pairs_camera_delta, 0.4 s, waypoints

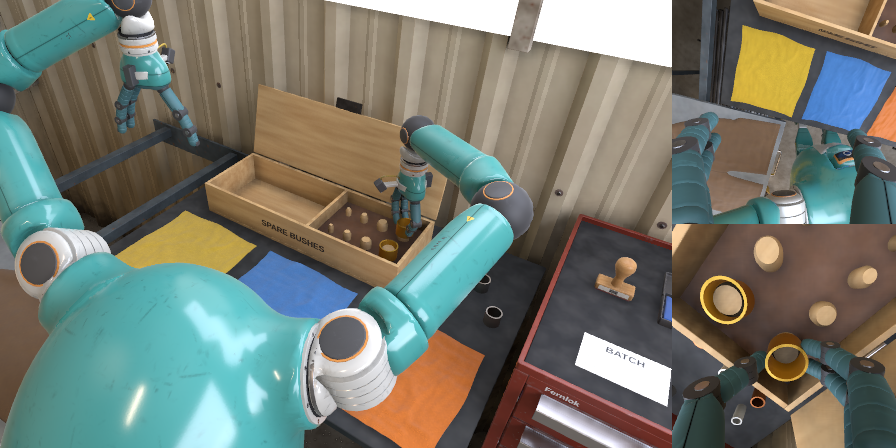R 161 1 1125, -2 79 62, -25 -60 76, 33, tips 0 -24 145, 12 25 146, -12 27 147. L -328 -173 896, -2 78 62, 93 24 -27, 126, tips 0 75 145, 12 -74 147, -12 -74 147. Base. Camera 789, 2 -78 -62

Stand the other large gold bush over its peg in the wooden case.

R: position x=+0 y=+8 z=+6 grip=-15 thumb thumb_x=+0 thumb_y=+14 thumb_z=-5 index index_x=+0 index_y=-9 index_z=-3 middle middle_x=+0 middle_y=-13 middle_z=-3 | L: position x=+0 y=+0 z=+0 | base forward=+0 left=+0 turn_left=+0.0
